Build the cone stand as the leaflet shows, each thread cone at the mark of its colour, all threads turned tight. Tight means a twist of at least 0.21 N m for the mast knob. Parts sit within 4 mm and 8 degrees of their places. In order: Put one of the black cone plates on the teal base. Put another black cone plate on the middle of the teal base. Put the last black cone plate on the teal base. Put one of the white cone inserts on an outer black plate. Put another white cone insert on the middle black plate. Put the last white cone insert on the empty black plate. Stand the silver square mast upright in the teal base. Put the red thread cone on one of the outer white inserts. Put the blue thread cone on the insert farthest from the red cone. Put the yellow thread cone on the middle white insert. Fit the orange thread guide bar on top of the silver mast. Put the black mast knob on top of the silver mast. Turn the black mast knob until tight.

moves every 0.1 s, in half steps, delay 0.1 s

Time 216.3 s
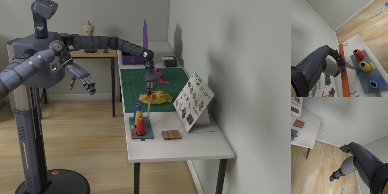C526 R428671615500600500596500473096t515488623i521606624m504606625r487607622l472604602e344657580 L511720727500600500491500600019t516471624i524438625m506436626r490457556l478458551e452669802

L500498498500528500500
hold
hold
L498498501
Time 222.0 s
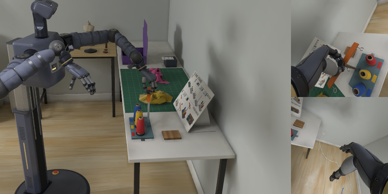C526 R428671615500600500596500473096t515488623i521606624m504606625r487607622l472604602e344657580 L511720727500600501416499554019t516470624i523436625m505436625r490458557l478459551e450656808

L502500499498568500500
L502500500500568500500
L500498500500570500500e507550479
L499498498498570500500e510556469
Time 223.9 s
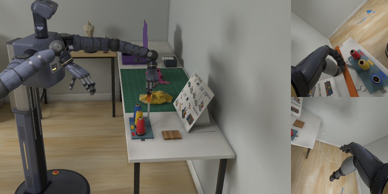C526 R428671615500600500596500473096t515488623i521606624m504606625r487607622l472604602e344657580 L511721726500600500502500600020t516471624i524436625m505436625r490457556l478459551e453669799

L500496500500486500500t500502500i499497500m500498500
L500492500500468500500t500502500i499497500m500497500
L502488500500448500500t500503500i500496500m500497500
L501488502500436500500t500505500i500495500m500495500r500500503l500501503
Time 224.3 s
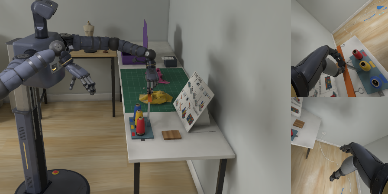C526 R428671615500600500596500473096t515488623i521606624m504606625r487607622l472604602e344657580 L511719726500600500483500598026t516473624i523433625m505433625r490457556l478459551e452668802

L500490502500428500500i500497500m501497500r500501504
L500492500500426500500r500504505l501503504
L502496499500424500500r500502505l501501505
L502500500500424500500r500500504
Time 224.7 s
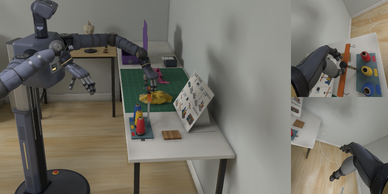C526 R428671615500600500596500473096t515488623i521606624m504606625r487607622l472604602e344657580 L512717726500600500429500570034t515478624i523429625m506429626r490460562l479461556e449662809

L502500500502420500500r500499503l500499503
L502498500502414500500r500500502l500500502
L502500500500408500500
L500500500500404500500r500501501
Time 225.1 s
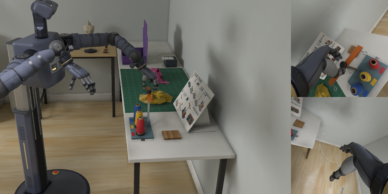C526 R428671615500600500596500473096t515488623i521606624m504606625r487607622l472604602e344657580 L512717727500600500403500523034t515478624i523429625m506429626r490459565l478461559e451661806

L500500500500400500500r500500501
L500500500502400500500
L500500500501402502500e521504408
L498500500501402502500
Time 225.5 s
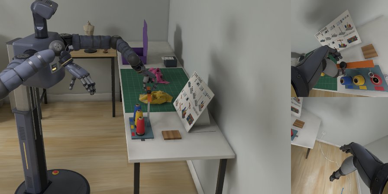C526 R428671615500600500596500473096t515488623i521606624m504606625r487607622l472604602e344657580 L512717727500600499418500443034t515478624i523429625m506429626r490460566l478461560e457663786

L496504499501400502500e510508404
L496512499501400502500e504492402
L498514500502412500500e501476409
L498512500502430500500e497480425
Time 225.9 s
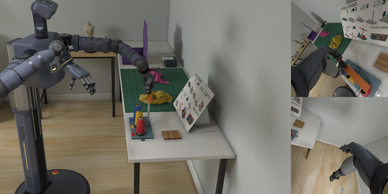C526 R428671615500600500596500473096t515488623i521606624m504606625r487607622l472604602e344657580 L512718727500600500470500405034t515478624i523429625m506429626r490460566l478461560e459663771

L498508501500454500500e495494455
hold
hold
hold
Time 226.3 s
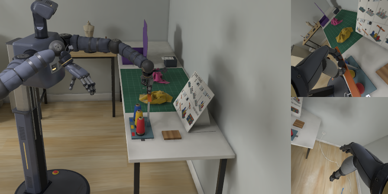C526 R428671615500600500596500473096t515488623i521606624m504606625r487607622l472604602e344657580 L512720727500600500497500400034t515478624i523429625m506429626r490460566l478461560e458660760

L500500500
hold
hold
L500500500
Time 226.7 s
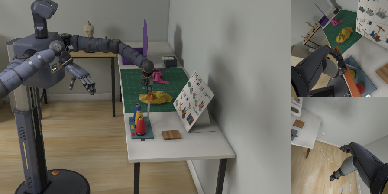C526 R428671615500600500596500473096t515488623i521606624m504606625r487607622l472604602e344657580 L512720727500600500497500400034t515478624i523429625m506429626r490460566l478461560e458660760

L500502500
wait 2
Lt500499500m500501500
Lt500495500i500504500m500506500
hold
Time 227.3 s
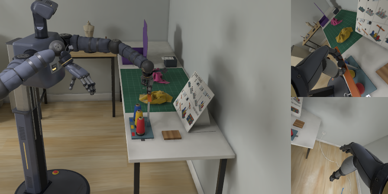C526 R428671615500600500596500473096t515488623i521606624m504606625r487607622l472604602e344657580 L512720727500600500497500400034t515478624i523429625m506429626r490460566l478461560e458661760

Lt499495500i500504500m500506500
Lt499495500i500504500m500506500
Lt499500500i500504500m500501499
Li500504500m500500499
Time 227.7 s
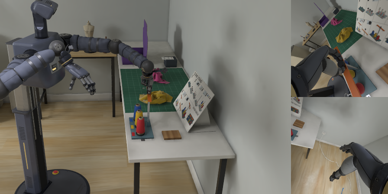C526 R428671615500600500596500473096t515488623i521606624m504606625r487607622l472604602e344657580 L512720727500600500497500400024t515474625i523434625m506435626r490460566l478461560e458661760

L500500500t500500499i500505500
Lt500497499i501500500m500501499
Lt501485497i500504499m500506498r500500498l500500498
Lt502476493i499508497m499510496r500500497l501500497
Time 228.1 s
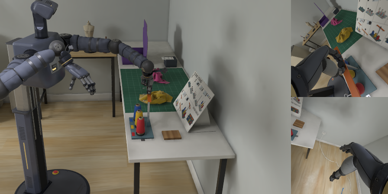C526 R428671615500600500596500473096t515488623i521606624m504606625r487607622l472604602e344657580 L512720727500600500497500400024t515475624i524438626m506435625r490460566l478461560e458661760

Lt502477493i498510496m499511496r500500497
Lt502480494r500500497l501499497
L498498500500514500500t502480494m500512496r500500497
L498498500500540500500r500500497l500500498
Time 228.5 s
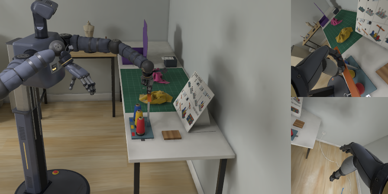C526 R428671615500600500596500473096t515488623i521606624m504606625r487607622l472604602e344657580 L512720727500600500497500400020t515471624i524438625m506436625r490460563l479461556e458661760

L500498502500566500500r500500497l500500498
L497500503500586500500e503476577
L497500503498596500500t500479493r500499497l500499498
L498498501498600500500
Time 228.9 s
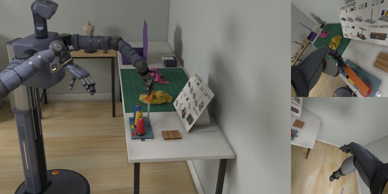C526 R428671615500600500596500473096t515488623i521606624m504606625r487607622l472604602e344657580 L512720726500600500452500412020t516472624i524438625m506436625r490460559l479460554e459657772

L498500500500600500500t500476492i498511497m500512495l500499498e485480589
Re500498500 L498500500500600500500t500473490i498513496m500513494r499499499
L498500500498600501500t501471489i498514495m499515493l500499499
L500500500498600500500r500499499
